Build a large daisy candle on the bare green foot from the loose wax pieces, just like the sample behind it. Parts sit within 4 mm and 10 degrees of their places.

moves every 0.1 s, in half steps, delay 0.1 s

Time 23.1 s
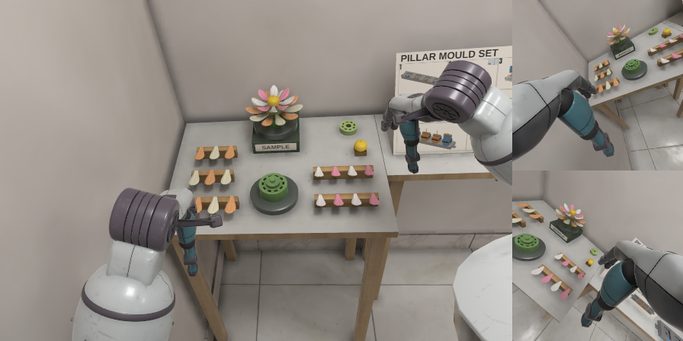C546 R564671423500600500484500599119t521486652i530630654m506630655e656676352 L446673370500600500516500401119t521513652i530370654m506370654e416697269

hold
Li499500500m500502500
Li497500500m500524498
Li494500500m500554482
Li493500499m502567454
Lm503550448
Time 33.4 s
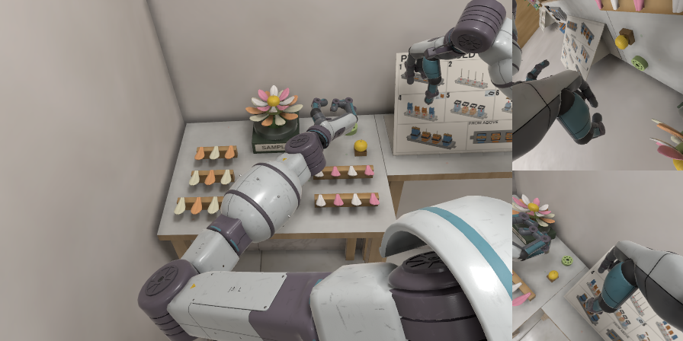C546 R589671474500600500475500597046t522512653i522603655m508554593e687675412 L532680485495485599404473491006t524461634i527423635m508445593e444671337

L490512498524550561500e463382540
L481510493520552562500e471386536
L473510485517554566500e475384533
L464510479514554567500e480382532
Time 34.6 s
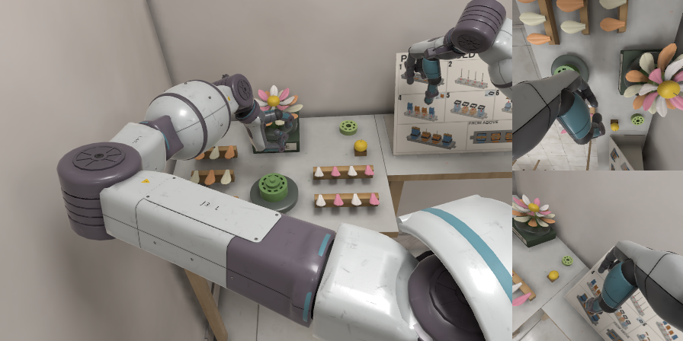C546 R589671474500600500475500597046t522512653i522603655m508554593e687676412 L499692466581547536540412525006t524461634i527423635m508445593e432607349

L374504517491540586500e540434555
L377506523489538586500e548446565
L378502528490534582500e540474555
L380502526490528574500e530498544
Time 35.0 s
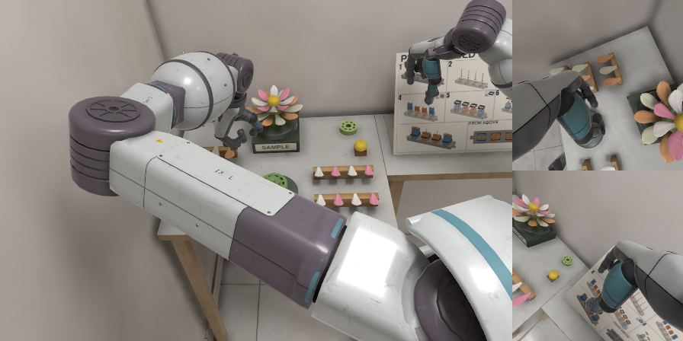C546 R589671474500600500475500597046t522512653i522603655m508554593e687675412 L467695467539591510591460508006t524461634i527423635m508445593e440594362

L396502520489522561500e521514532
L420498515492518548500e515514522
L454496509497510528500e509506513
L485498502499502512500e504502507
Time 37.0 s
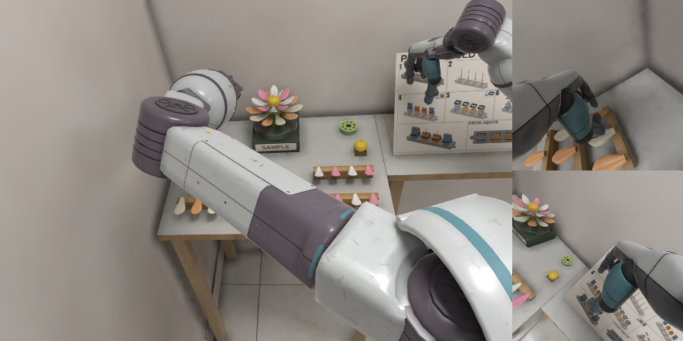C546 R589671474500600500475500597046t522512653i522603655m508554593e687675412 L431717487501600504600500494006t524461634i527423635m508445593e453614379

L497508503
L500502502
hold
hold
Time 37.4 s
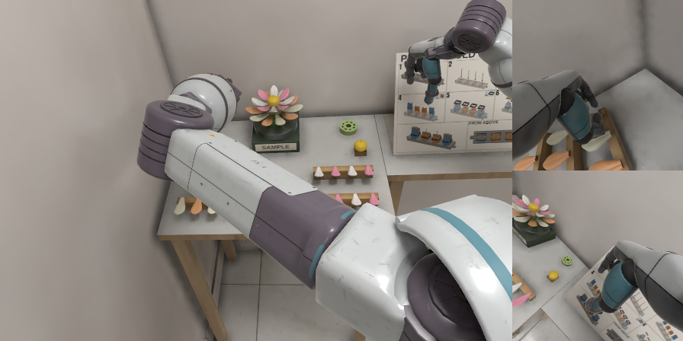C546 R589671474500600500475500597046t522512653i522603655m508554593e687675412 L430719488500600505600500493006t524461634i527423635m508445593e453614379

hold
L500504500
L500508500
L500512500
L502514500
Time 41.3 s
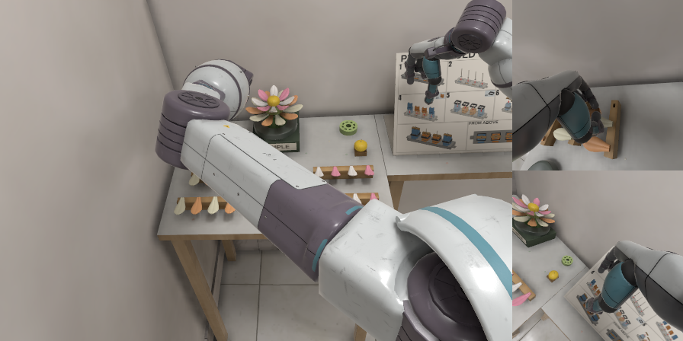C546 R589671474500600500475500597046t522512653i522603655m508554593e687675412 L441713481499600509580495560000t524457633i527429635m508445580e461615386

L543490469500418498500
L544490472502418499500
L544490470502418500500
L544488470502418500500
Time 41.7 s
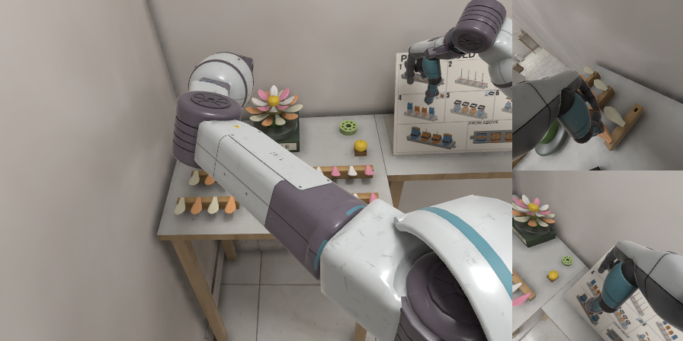C546 R589671474500600500475500597046t522512653i522603655m508554593e687675412 L449711475494599511539493592000t524457633i527429635m508444579e464618389

L544488472502418500500
L543490469500418500500
L543492469502418500500e480506483
L542492471502418500500e467500473
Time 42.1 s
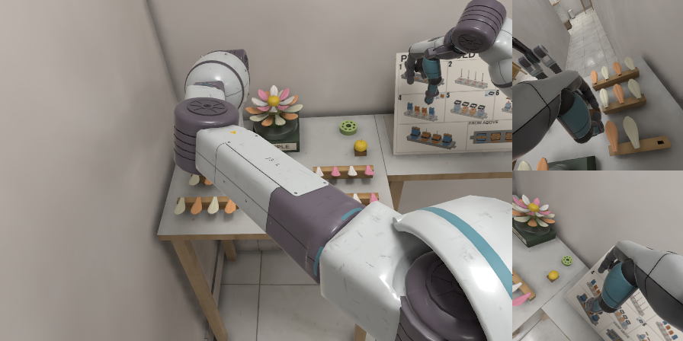C546 R589671474500600500475500597046t522512653i522603655m508554593e687675412 L459709468486599507472489595000t524457633i527429635m508444579e462621387

L544492472502418500500
L543498469502418500500
L542498473502418500500
L542500471500418500500
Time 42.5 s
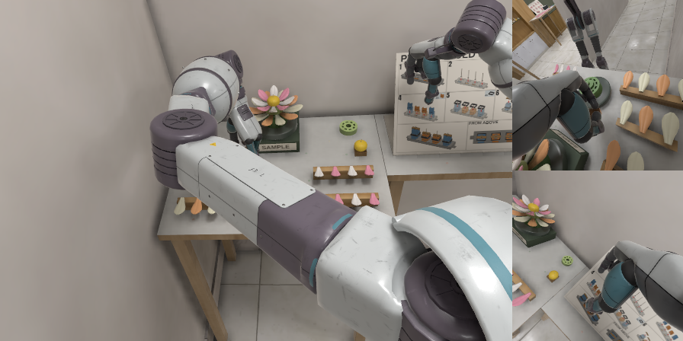C546 R589670474500600500475500597046t522512653i522603655m508554593e687675412 L468707462481598499423486563000t524457633i527429635m508444579e453621378

L542504471500418500500
L542502471500418502500
L542502473500418502500
L539504475500422500500e453488433
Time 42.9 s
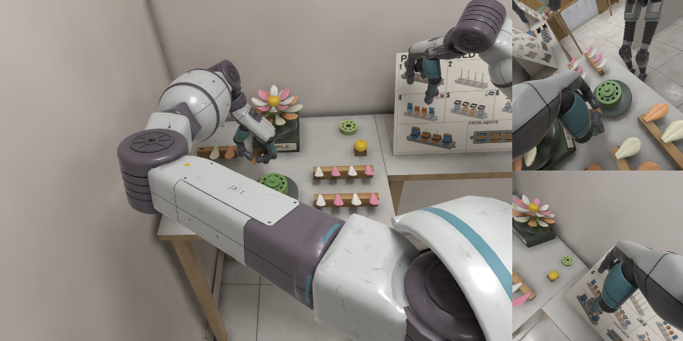C546 R589671474500600500475500597046t522512653i522603655m508554593e687675412 L478708456481597487402482508000t524457633i527429635m508444579e442621365

L533510475500432500500
L525516481500446500500
L517522488500464498500
L509518496502482499500
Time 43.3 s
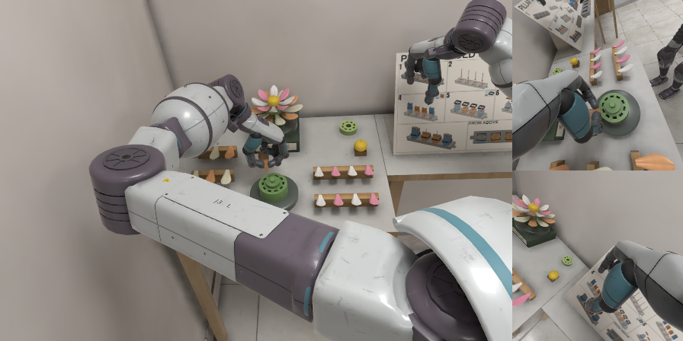C546 R589671474500600500475500597046t522512653i522603655m508554593e687675412 L484711452487597480407481470000t524457633i527429635m508444579e436620356

L502512499502492499500
L500506498
hold
hold
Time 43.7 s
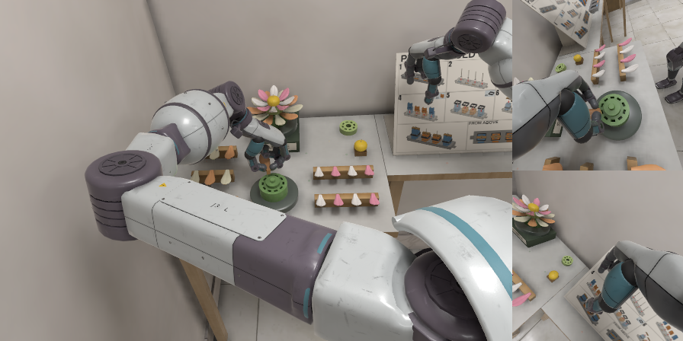C546 R589671474500600500475500597046t522512653i522603655m508554593e687675412 L484712451488597481408482466000t524457633i527429635m508444579e435620355

hold
hold
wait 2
L502504500498502500500
L504508501
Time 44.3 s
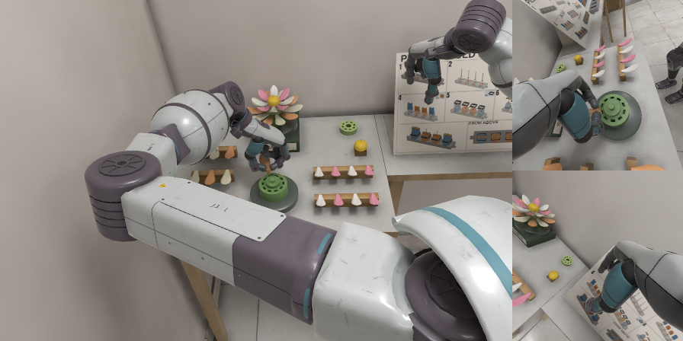C546 R589671474500600500475500597046t522512653i522603655m508554593e687675412 L484712451488597481408482466000t524457633i527429635m508444579e435620355

L504510501
L504510501500502500500
L502510500
L500508500
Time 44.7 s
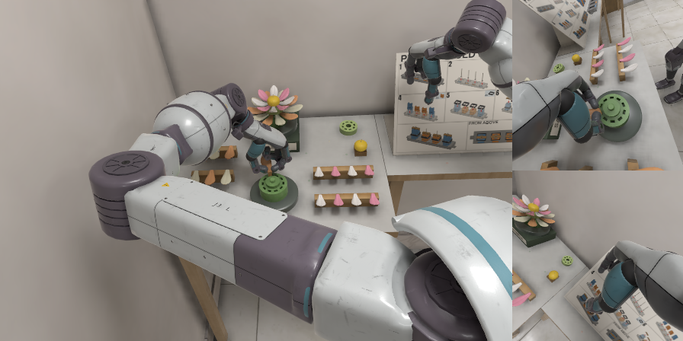C546 R589671474500600500475500597046t522512653i522603655m508554593e687675412 L485715451488597480407482468000t524457633i527429635m508444579e436622356

L500506500
hold
L500502502
hold
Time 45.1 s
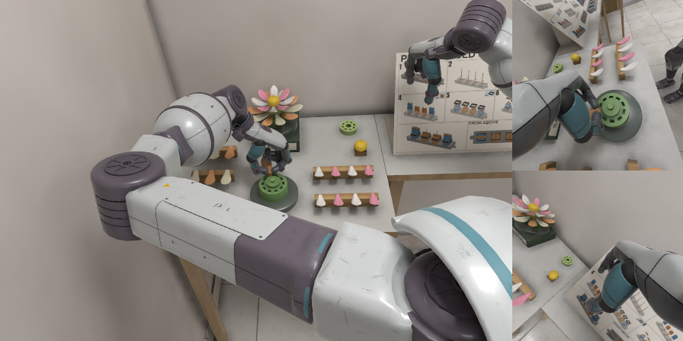C546 R589671474500600500475500597046t522512653i522603655m508554593e687675412 L485715451488597480407482468000t524457633i527429635m508444579e436622357

hold
hold
hold
L500504500
L500506500
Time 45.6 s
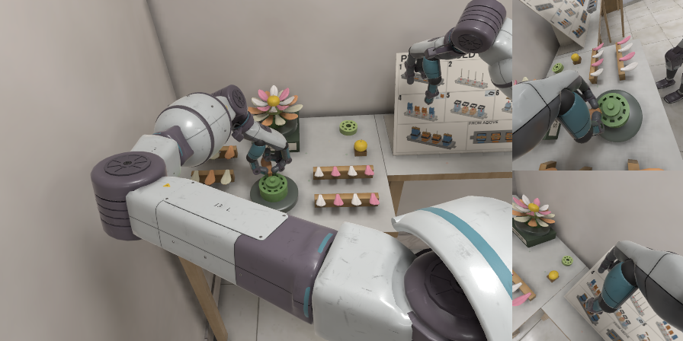C546 R589671474500600500475500597046t522512653i522603655m508554593e687675412 L485716451488597480407482468000t524457633i527429635m508444579e437622357

L500508500
L500508500t501495498i501504498
Lt500498499i500502499
Lt500501500i500499500
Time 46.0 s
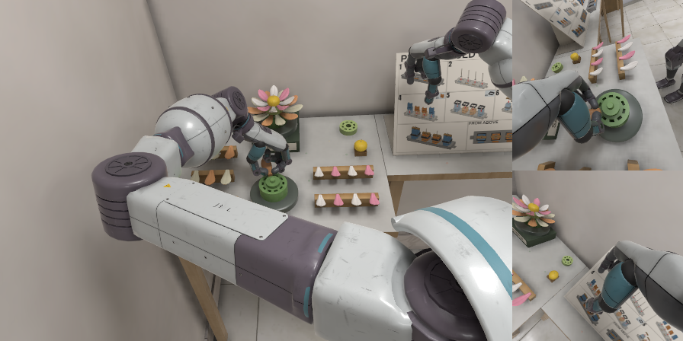C546 R589671474500600500475500597046t522512653i522603655m508554593e687675412 L485717451488597480407482468000t524457633i527429635m508444579e437623357

hold
Lt500501500i500498500
Lt500501500
Lt500504500i499496500
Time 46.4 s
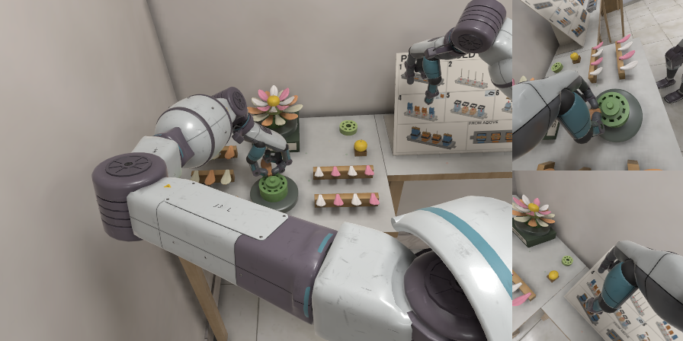C546 R589671474500600500475500597046t522512653i522603655m508554593e687675412 L485717451488597480407482468002t524458633i527428635m508444579e437623357

Li499496501
Lt500502500i499496501
Li499496501
Lt500499500
L500496500
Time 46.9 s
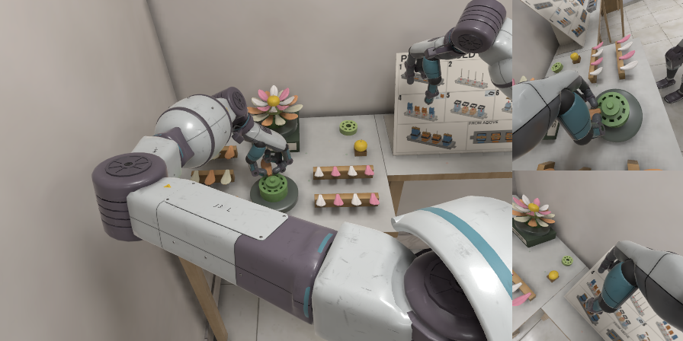C546 R589671474500600500475500597046t522512653i522603655m508554593e687675412 L485717451488597480407482468007t524461633i527425635m508444579e437623357

L500492500
L498484500506502501500m500500501
L495480497516504502500i500501500m500501506
L488482491530508505500m500502509
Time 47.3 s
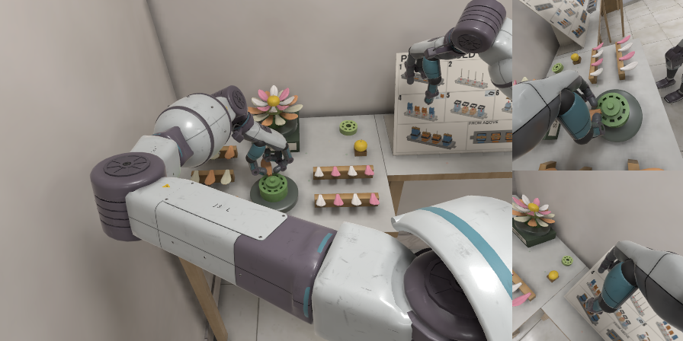C546 R589671474500600500475500597046t522512653i522603655m508554593e687675412 L485715451488598482407482468007t524460633i526422635m508444579e436622356

L483488486540512506500m500502509
L483492484542512504500m500500507
L485498486536510505500m500500505
L490508491524506504500
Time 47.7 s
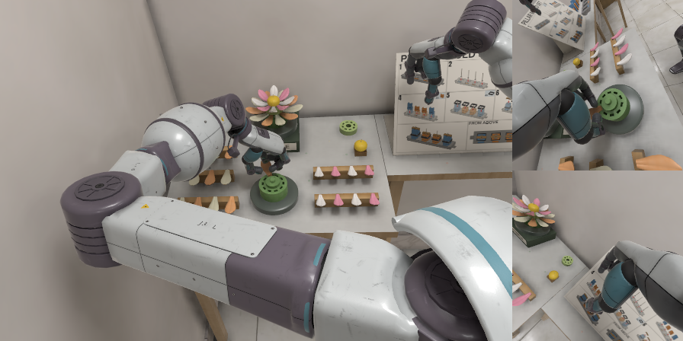C546 R589671474500600500475500597046t522512653i522603655m508554593e687675412 L482712450483598508405486471006t524460633i526423635m508446589e429620342

L497514497512502501500m500500502
L500514500
L500510502
hold
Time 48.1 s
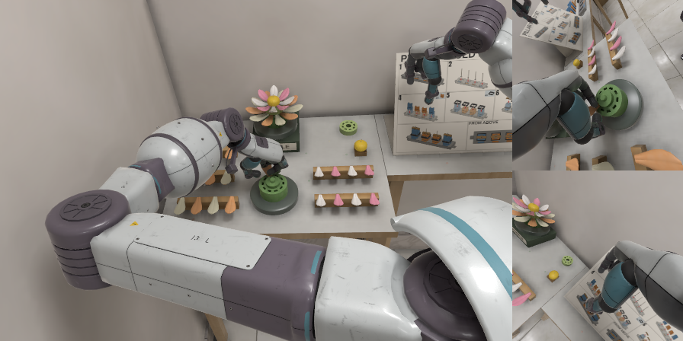C546 R589671474500600500475500597046t522512653i522603655m508554593e687675412 L480714449482596520405488472006t524460633i526423635m508446593e427622336

L498504500
hold
hold
L498496500i500499501
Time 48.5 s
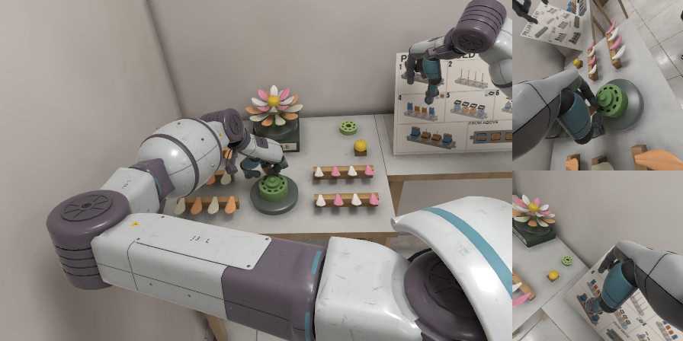C546 R589671474500600500475500597046t522512653i522603655m508554593e687675412 L480715450482596520405488472006t524460633i526424635m508446593e427622336

L498488500500502500500e500488502
L493476504500514500500
L487470511498528500500
L479476520495550497500
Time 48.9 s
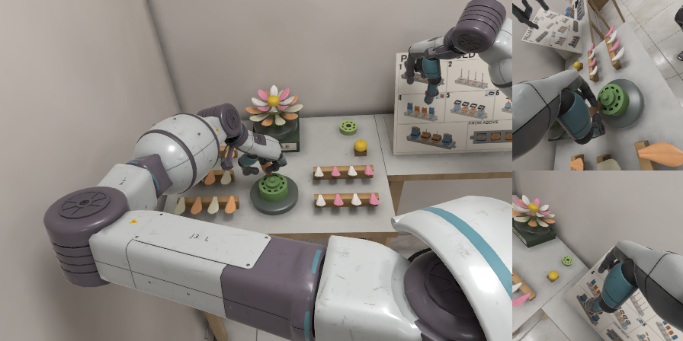C546 R589671474500600500475500597046t522512653i522603655m508554593e687675412 L479711450484596521403488479006t524460633i526423636m508446593e427620336

L472484528493568496500
L467490533492578498500
L467490535492582500500
L467492535489584502500
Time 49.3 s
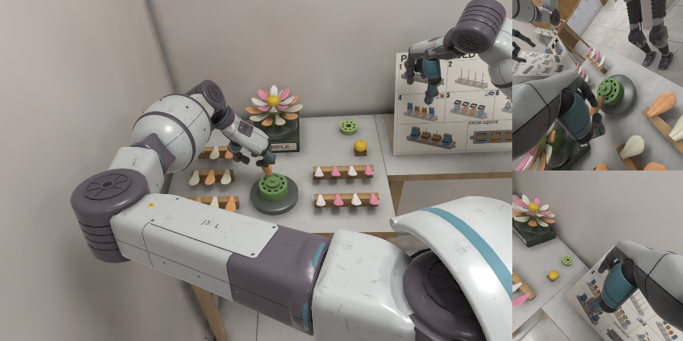C546 R589671474500600500475500597046t522512653i522603655m508554593e687675412 L472707457499598522407491537006t524460633i526423636m508446593e435624353

L469494536491584504500
L469498536490584506500e580492610
L469502536492584508500
L468504538494582509500
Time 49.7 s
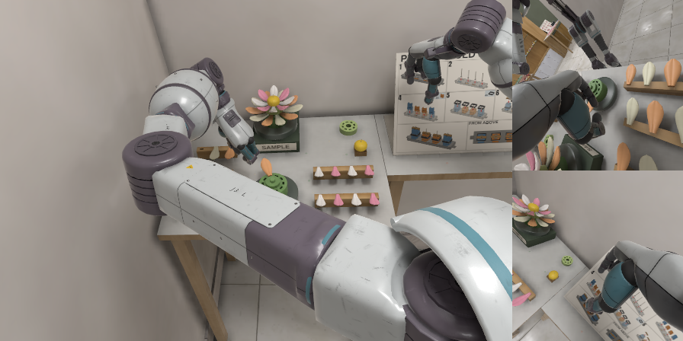C546 R589671474500600500475500597046t522512653i522603655m508554593e687676412 L466707463509599514447493584006t524460633i526423636m508446593e450624375

L469506536493582511500
L471506534495584511500
L471506534497584512500
L469508534499584514500
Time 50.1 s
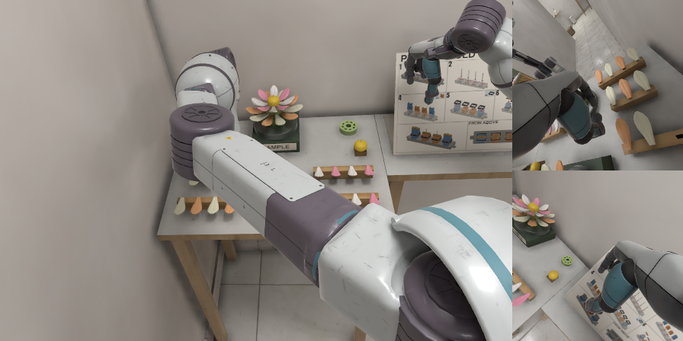C546 R589671474500600500475500597046t522512653i522603655m508554593e687675412 L460708469511599506498494600006t524460633i526423636m508446593e462623387

L469510534501584513500
L472510532501584513500
L470508532503584511500e491468496
L470510532506584510500
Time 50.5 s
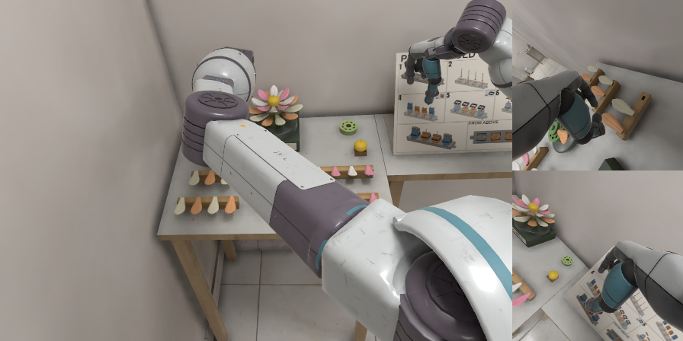C546 R589671474500600500475500597046t522512653i522603655m508554593e687675412 L453710477506600500563496577006t524460633i526423636m508446593e467619391

L468512531506584510500
L471518528506582508500
L472518528509578506500
L473524524509570504500i500501500
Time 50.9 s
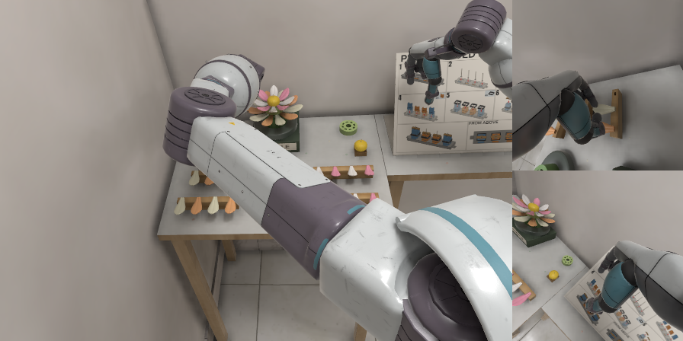C546 R589671474500600500475500597046t522512653i522603655m508554593e687675412 L446713484501600501596499528006t524460633i526423636m508446593e460614385

L479532520507558504500
L486528513506542501500
L492520508506526499500
L495510505504512501500
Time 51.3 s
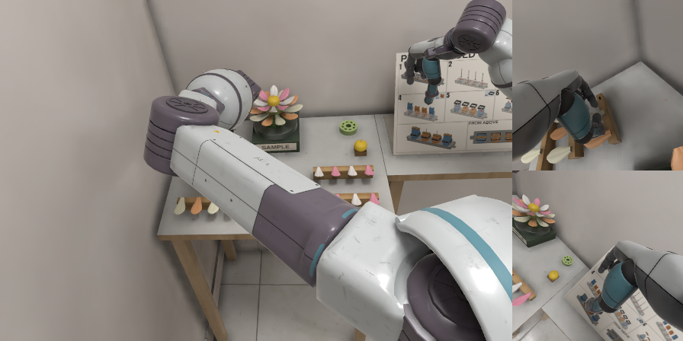C546 R589671474500600500475500597046t522512653i522603655m508554593e687675412 L443718487500600503600500497006t524460633i527423636m508446593e455614381

hold
L502500500
hold
hold
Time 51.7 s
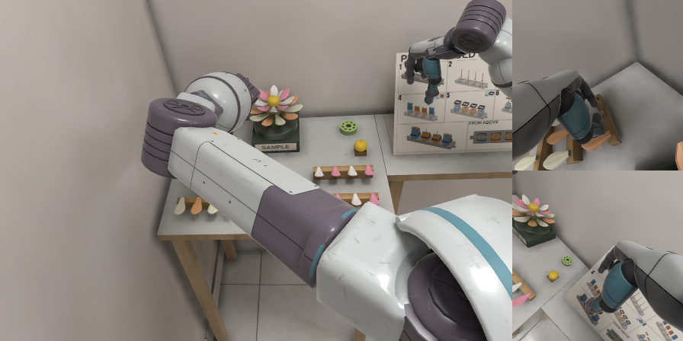C546 R589671474500600500475500597046t522512653i522603655m508554593e687675412 L442719487500600505600500494006t524460633i527424636m508446593e454614380

hold
L500504500
L500508500
L502514500500500498500
L502516500
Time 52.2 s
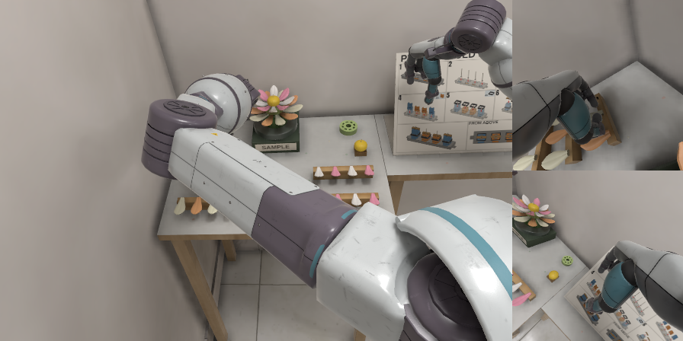C546 R589671474500600500475500597046t522512653i522603655m508554593e687675412 L442720487500600505600500494006t524460633i527424636m508446593e454615380

L500516500
L498512500
L498510500
L500506500
